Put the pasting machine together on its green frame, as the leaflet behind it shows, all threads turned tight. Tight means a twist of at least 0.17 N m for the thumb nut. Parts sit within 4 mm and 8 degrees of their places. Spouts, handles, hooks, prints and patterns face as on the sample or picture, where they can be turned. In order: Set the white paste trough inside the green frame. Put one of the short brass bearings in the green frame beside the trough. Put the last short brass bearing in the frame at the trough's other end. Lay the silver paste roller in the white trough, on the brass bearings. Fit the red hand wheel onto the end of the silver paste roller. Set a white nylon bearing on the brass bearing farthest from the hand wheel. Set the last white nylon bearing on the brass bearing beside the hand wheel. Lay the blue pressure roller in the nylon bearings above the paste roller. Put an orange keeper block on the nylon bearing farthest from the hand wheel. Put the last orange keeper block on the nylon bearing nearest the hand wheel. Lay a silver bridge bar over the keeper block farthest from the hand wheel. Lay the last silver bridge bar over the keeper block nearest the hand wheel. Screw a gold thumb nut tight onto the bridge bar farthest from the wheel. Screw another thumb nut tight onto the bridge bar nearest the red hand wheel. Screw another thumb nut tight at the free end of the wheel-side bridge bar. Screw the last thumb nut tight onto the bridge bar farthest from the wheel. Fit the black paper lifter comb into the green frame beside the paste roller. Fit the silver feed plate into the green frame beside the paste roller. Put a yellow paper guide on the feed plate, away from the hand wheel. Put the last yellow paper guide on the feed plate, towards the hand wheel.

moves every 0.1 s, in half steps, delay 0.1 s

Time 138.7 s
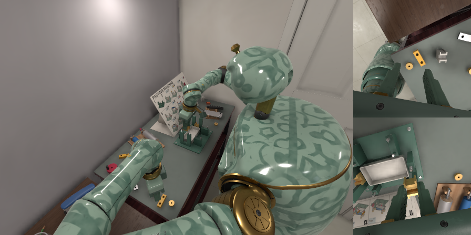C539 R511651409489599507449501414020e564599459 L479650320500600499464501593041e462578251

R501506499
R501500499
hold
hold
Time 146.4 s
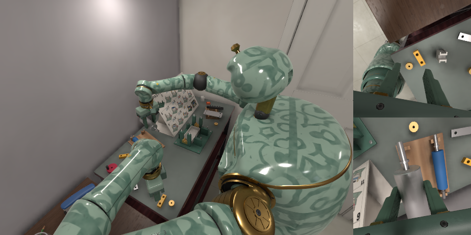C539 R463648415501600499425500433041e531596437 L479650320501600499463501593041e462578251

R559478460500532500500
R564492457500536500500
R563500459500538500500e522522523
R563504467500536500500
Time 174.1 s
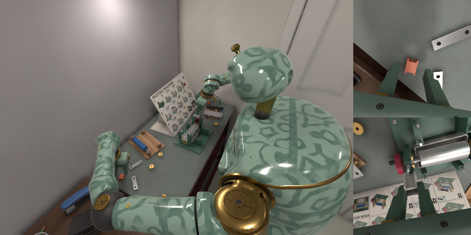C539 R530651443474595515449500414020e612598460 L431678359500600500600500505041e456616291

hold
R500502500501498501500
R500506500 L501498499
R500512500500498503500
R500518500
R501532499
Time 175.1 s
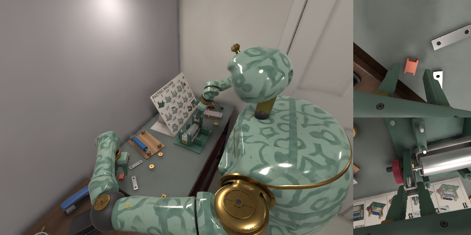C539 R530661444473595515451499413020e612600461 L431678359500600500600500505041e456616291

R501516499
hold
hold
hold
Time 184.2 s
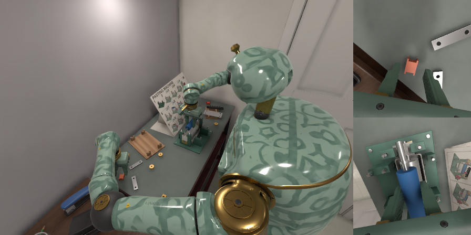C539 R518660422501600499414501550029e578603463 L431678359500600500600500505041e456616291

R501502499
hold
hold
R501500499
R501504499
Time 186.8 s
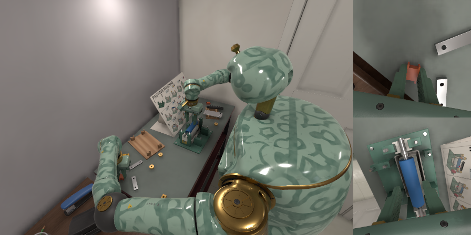C539 R519653425500600499415501553037e581600463 L431683359499600500600501506019e457619291

R542498590500524500500 L548440529500484500500
R545510596500528500500 L566446542500480500500
R543516594501530499500 L577456548499476499500
R543518594501532499500 L582462551499472499500
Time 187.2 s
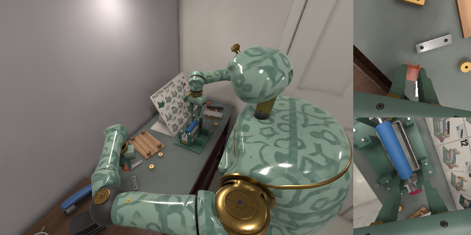C539 R527652443500600499426501567041e597600464 L440671365499600500598501518019e456612293

R543520594500534500500 L582466551500470500500
R542518596500534500500 L584468553501468499500
R543518597503536500500 L585468554501468499500
R543518594503536500500 L584470553501468499500
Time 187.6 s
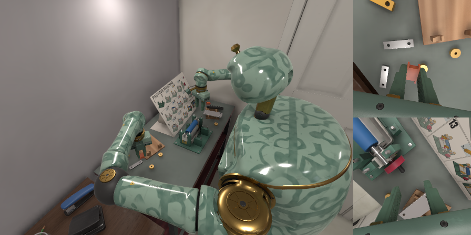C539 R536656463500600498445502583041e608601462 L458664376499600499592501539019e458605303

R543518594501534499500 L584470553500468497500
R542518596500534500500 L584470553499468499500
R542518596501534501500 L582468554500468500500
R542518596503534500500 L585468554503468500500
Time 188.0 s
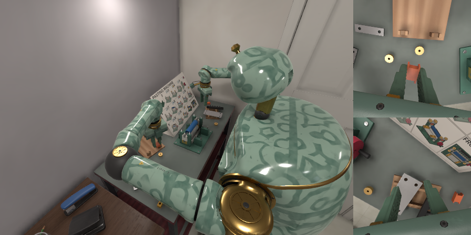C539 R545660484499600498468502595041e613601460 L476658387500600499580501560019e463598316

R542520593503532500500 L584468553501468499500
R539526593503528500500 L584472553500470500500
R539532590501526499500 L584476553500474500500
R533540574500522500500 L578486550501478499500
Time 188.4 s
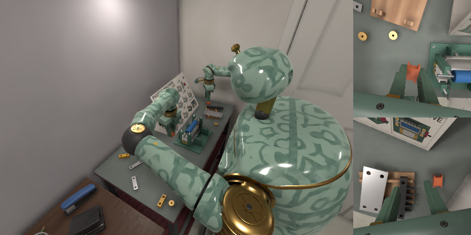C539 R555665505499600499492501600041e611602461 L494651399500600499564501577019e473590330

R523546556503518500500 L569498542501482499500
R511542531503512500500 L549516531503486500500
R501532513 L529532519501490501500
R497518503 L513536507
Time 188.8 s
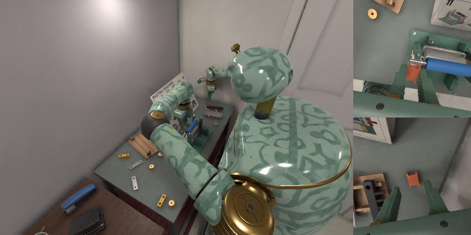C539 R560674518499600499506502600041e604606462 L509651408500600499552501585019e484588340

L504530501
L501516499501500499500
hold
R501498499500502500500 L500500497
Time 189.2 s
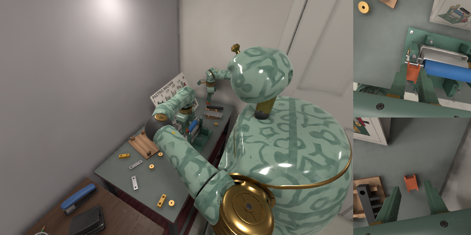C539 R560677518499600499506501600041e603607462 L511657409500600499550501586019e485592342

hold
hold
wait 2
R500498497
hold
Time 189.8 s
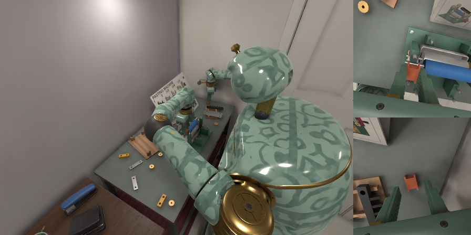C539 R560677518499600499507501600041e604607462 L511657409500600500550500586019e485592342

hold
hold
L500502500
L497506500
L499512499
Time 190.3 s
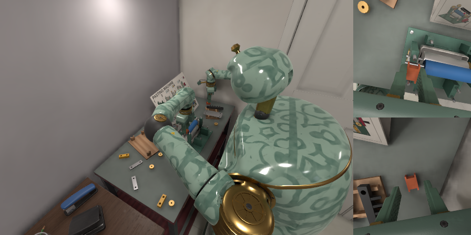C539 R560677518499600499507501600041e604607462 L511658409500600500550500586019e485592342

L500516500
L501516499
L501514499
L500512500
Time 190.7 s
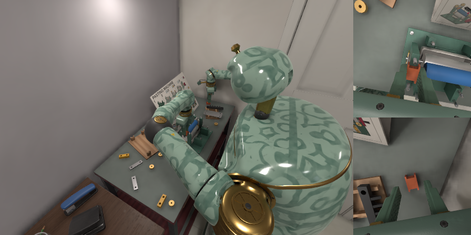C539 R560677518499600499507501600041e604607462 L510661409500600500550500586019e485594342

L500510500
hold
hold
R499516499 L501500499500502500510
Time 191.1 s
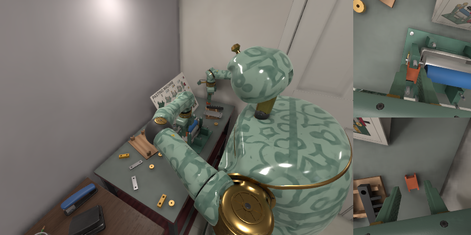C539 R560677518499600499507501600041e604607462 L510663409500600500550500586019e485596342

R499530499 L501498499500502500506
R499532499 L500480500500500500500
R499524499500500500471 L499458499
R501512499 L492450491500502500500
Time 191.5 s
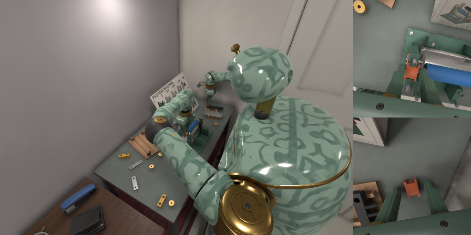C539 R560682518499600499507501600041e602608462 L510660409500600499551500586025e485595342

R501498499 L481456480500506500514
R501480496 L458472460500510500500
R496458490500502500500 L442488442500514500500
R486442469500508500492 L432504432500518500500
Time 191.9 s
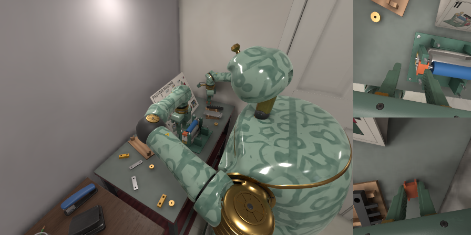C539 R560681517499600499507501600019e602608462 L504653403500600500555500583039e480589337

R478438443500510500500 L428516428500520500500
R472444424500512500500 L425522428499522499500
R466452413500514500500 L425524428497524500500
R462460406497516500500 L426526426499524501500e453536420
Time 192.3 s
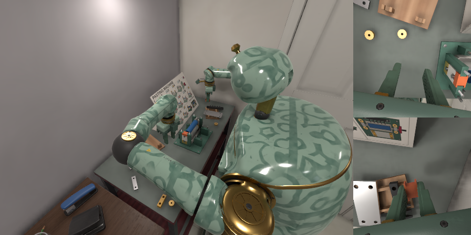C539 R555669504499600500515500599019e611604461 L488656388500600500568500573039e466592321

R462464403497518500500 L428524428500524500500e460534421
R462466403499518501500 L426524429500526500500e468530420
R461466404499518501500 L426524429499526501500
R462466403499518499500 L428526428499524501500
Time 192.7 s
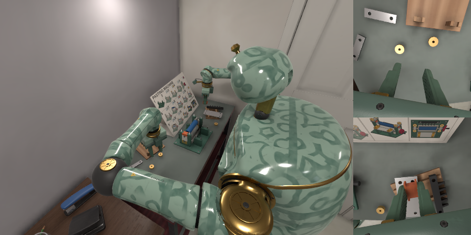C539 R547661484499600500528501596019e615602460 L472661373500600500581500559039e458599304

R461466402499518499500 L428526428500522500500
R461466402497518500500e473492509 L428530431500520500500
R461468404497518500500 L432536435499520501500
R462474406500516500500 L444544445499516501500
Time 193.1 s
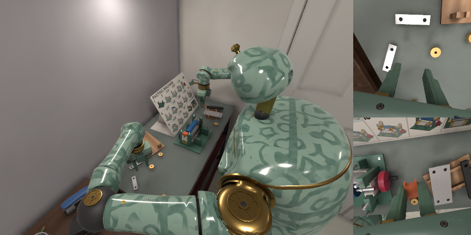C539 R539654464500600500540501591019e612601461 L456668358500600500589500545039e454605287

R464484407500514500500 L458548460500512500500
R470500423497510500500 L478544477500508500500
R478514443497506500500 L492534491
R488526467499504501500 L499518499
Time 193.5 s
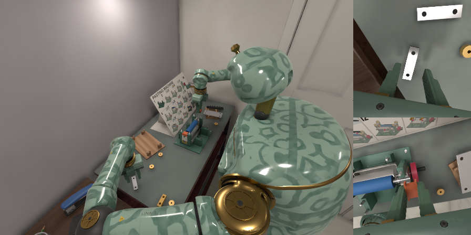C539 R532652446500600500549500587019e603601463 L448678351501600500593499537039e455612279

R495526486
R499516496500502500500
hold
R501500499
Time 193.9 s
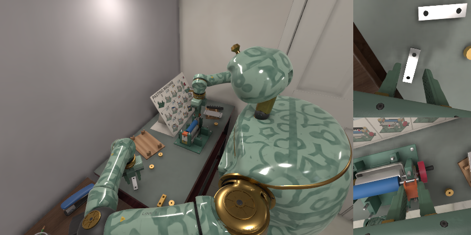C539 R531656443500600500550500586019e600603463 L448679351500600500593500537039e455613279

hold
R501500499
R500504500
R499510501497500500500
R500514500
R501518499
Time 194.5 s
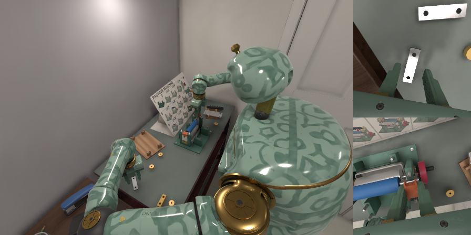C539 R530658443500600499550501586019e600603463 L448679351500600500593500537039e455613279

R500516500
R500514500
R501512499
R501508499
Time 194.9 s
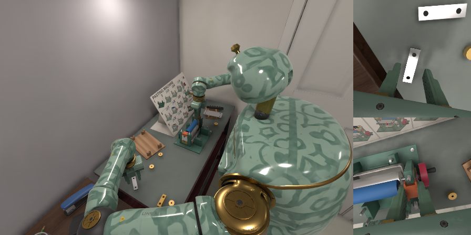C539 R530661443500600498550501586019e600604463 L448679351500600500593500537039e455613279

R500504500
hold
hold
R501502499500500500510 L499512499500502503500
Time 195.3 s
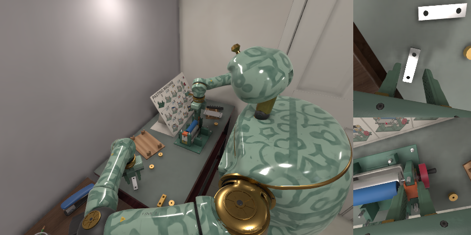C539 R530662443500600499550501586019e600605463 L448679351500600500593500537039e455613279

R501500499500498500506 L497524500
R501486499 L499526499
R500472500500494500500 L499520499500500500471
R500470500500482500500 L501512499
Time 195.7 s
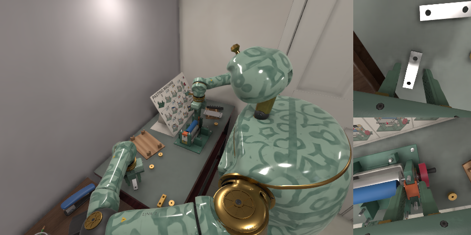C539 R530661443500600499549501587025e600604463 L448684351499600500593501537039e455615279

R500476503500472500500 L501500501
R500480506500466500500 L503478503501498501500
R501482507500464500500 L508454509501496501500
R501482507500462500500 L529438525500490500492
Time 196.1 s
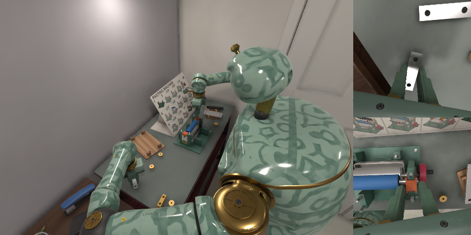C539 R530656444500600498529501596025e600602463 L448682351499600500593501538018e455615279

R501482507500462500514 L549434545500486500500
R501482507500462500500 L564440561499482499500
R500482506501462501500 L572450566499478499500
R501484507500462500500 L578458569500476500500
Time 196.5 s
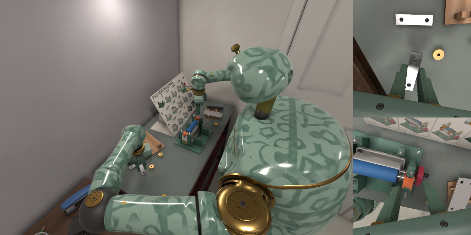C539 R530652446500600499501501600039e600601463 L459669361499600499588501548018e454607287

R501482507500462500500 L578460572501476499500
R500484508500466500500 L578460572501476499500
R500488508500472500500 L578460572501474499500
R501498507500480500500 L579460574500474500500
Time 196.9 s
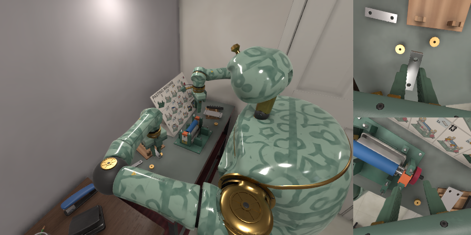C539 R530649447500600499474501597039e600600463 L476660377499600499577501563018e458598304

R501506504501486501500 L579462574500474500500e544468580
R501508501 L578462572501476499500e548474576
L576462571501476499500
L578466572503478500500
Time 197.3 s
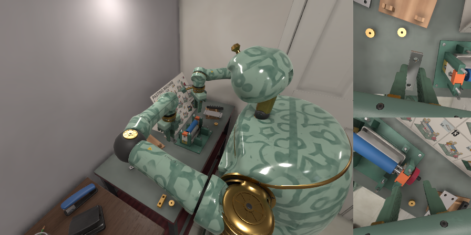C539 R530650448500600499466501594039e601599463 L493652393500600499564501577018e467591323

R500498500500500500500 L576476571501480501500
L564494558501486501500
L549510545501490499500
L528524526501494499500
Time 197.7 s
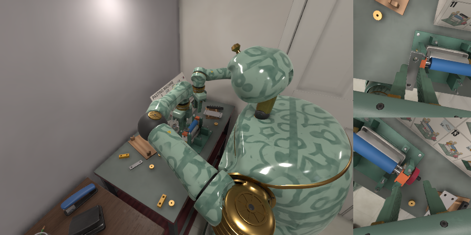C539 R530650448500600499466501594039e600599463 L508649406499600499553501585018e482587338

L513528510503496500500
L501518501
L499506499500500500500
hold
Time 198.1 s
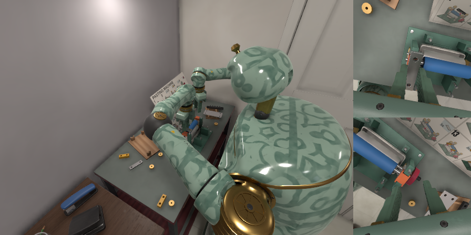C539 R530649448500600499466501594039e600600463 L511654409500600500550500586018e485590341

L501498499
hold
L500504500
L500510500501500501500
L500514500
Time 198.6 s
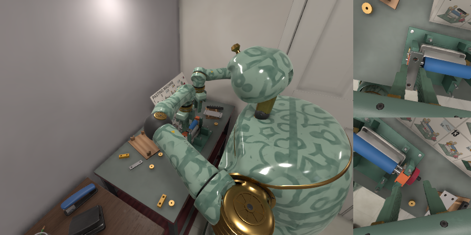C539 R530649448500600499466501594039e601599463 L511654409500600499551501586018e485590342

L500516497
L500518497
L500518500
L501514501
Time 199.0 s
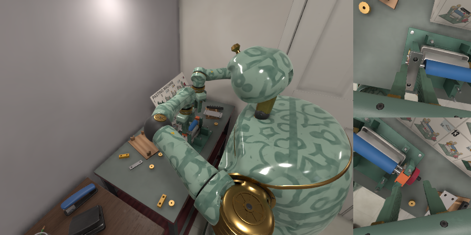C539 R530649448500600499466501594039e601600463 L511658409499600500551501586018e485592342

L501508499
L501504499
hold
hold
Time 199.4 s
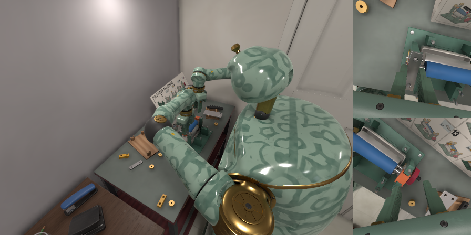C539 R530649448500600499466501594039e601599463 L511660409499600500551500586018e485594342

L500498500
hold
hold
R501498499
L501500499500500500510
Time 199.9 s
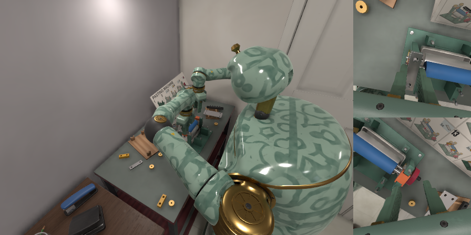C539 R530650448500600499466501594039e601600463 L511660409499600500551501586018e485594342

L501500499500500500508
hold
hold
R500492497 L500492497
R496476496 L500474497
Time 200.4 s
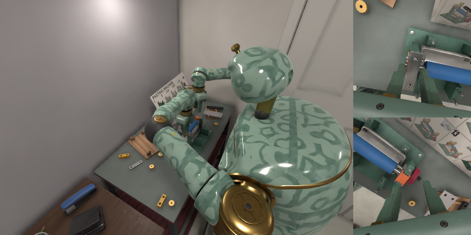C539 R530649448500600499466501594039e601599463 L511660409499600500551501586026e485594342

R488464487500498500500 L497456489
R467468471500496500500 L492448466500498500500
R447482454500494500500 L484452443500496500518
R429498438500494500500 L476462420
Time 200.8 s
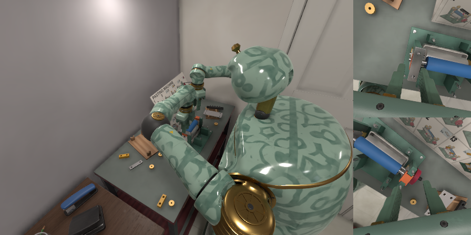C539 R527644445500600499465501594039e596598464 L510652406499600500550501587026e482588339

R419514431500492500500 L474472403499496499500
R417524428500492500500 L474480398499494499500
R419528428500492500500 L472486396499494499500
R419528428499490501500 L472488396497494500500
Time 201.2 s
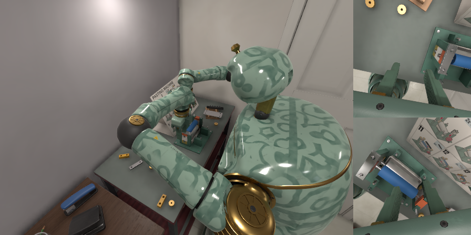C539 R510646432501600499460501591039e575599462 L504646387499600501547500588044e470580323

R418530429500490503500 L474488395497494500500e459486409
R418530429501490501500 L474488395499494499500
R418530429500490500500 L472492396499494499500
R418528429499488501500 L472498396497494500500
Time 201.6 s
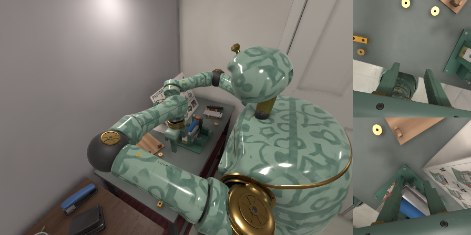C539 R493652416501600500453501588039e553602455 L498643365499600501543500590044e461576303

R418528429500488503500 L475508405497496500500
R418530429500490503500 L482522423
R418530429500490503500 L487530446499498499500
R418530432500490503500 L492532472
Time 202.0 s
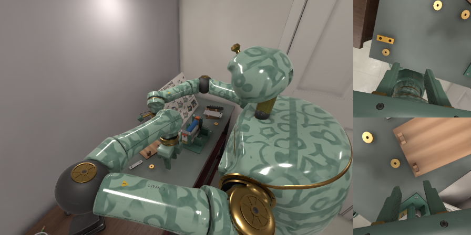C539 R474658401501600499446501584039e534605441 L493645345499600500541500591044e457577283

R418532432500492503500 L497526489497498500500
R421536432500492500500 L503514497e494518503
R426542438500492500500 Le497510503
R437550449500494503500
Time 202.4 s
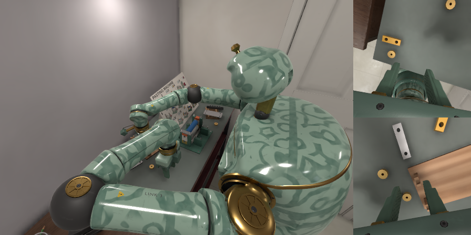C539 R457666386502600499441502581039e520608420 L492650342500600499539501592044e456581280

R454554464501494504500 L500498500
R476548481
R492532494
R497516503
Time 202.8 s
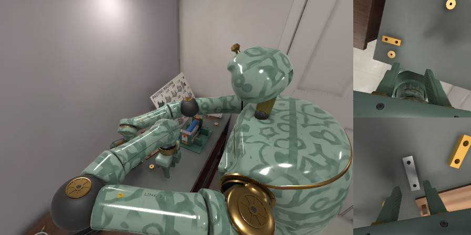C539 R447676377501600499438501578039e514613401 L492650342500600499539501592044e456581280

hold
R500500500
hold
R500504500
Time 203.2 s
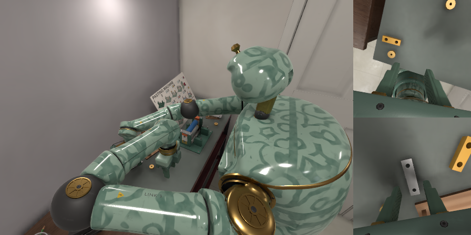C539 R446678377500600500438501578039e514614400 L492650342500600499539501592044e456581280

R501516501499498499500
R503524500
R501522499
R500516500
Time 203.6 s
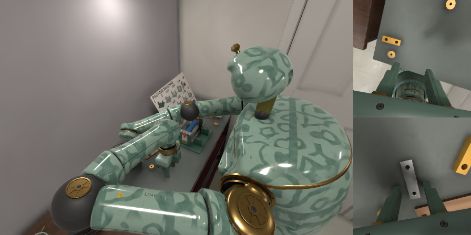C539 R446682377501600499437502578039e514616398 L492650342500600499539501592044e456581280

hold
hold
hold
R501500499500500500471
hold
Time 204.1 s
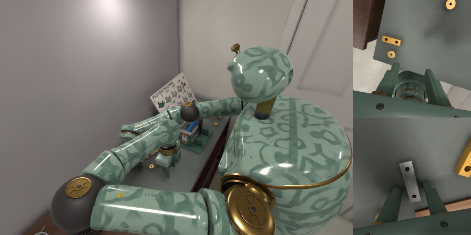C539 R446684377501600499437501578039e514617397 L492650342500600499539501592044e456581280

hold
hold
R500490500
R500470500500500500492
